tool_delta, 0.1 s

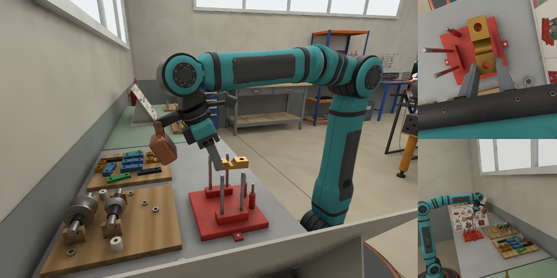R 18 234 482, 36 93 7, 17 0 -99, 28. Base. Camera 1282, 0 34 94, 100 1 0

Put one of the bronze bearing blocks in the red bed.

R500510511503501492472 B500500500
